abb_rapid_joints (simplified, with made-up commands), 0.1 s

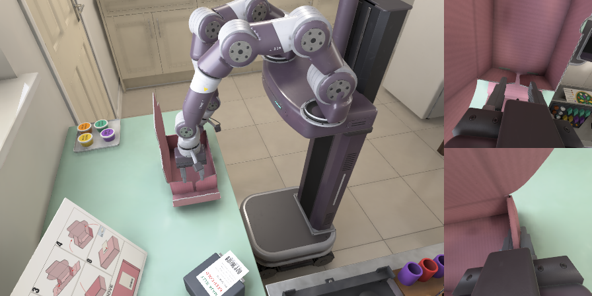R joints -17 57 27 103 16 -41 3, 472 -103 30, 56 -1 -83, -2 -100 0, 13. L joints -7 33 51 71 0 25 -84, 457 138 82, 2 0 -100, -100 3 -2, 47. Torso joints 756. Base. Camera 475 817 833, -13 -72 -68, -98 21 -3
T_ROB_R: MoveAbsJ [-17.3,57.1,26.8,102.6,15.9,-40.6,3.0], v10, fine, tool0;
T_ROB_R: g_MoveTo 13.2;
T_ROB_L: MoveAbsJ [-7.4,33.2,50.7,70.6,-0.5,24.6,-83.7], v10, fine, tool0;
T_ROB_L: g_MoveTo 47.3;
Set_torso [756.1];
Set_base [0.0,0.0,0.0];

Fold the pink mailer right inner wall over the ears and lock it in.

T_ROB_R: MoveAbsJ [-17.4,57.0,27.7,102.9,15.2,-43.2,3.6], v40, fine, tool0;
T_ROB_R: g_MoveTo 9.9;
T_ROB_L: MoveAbsJ [-7.3,34.1,50.9,70.2,-0.2,24.5,-84.0], v40, fine, tool0;
T_ROB_L: g_MoveTo 48.3;
Set_base [-0.1,-0.1,0.0];
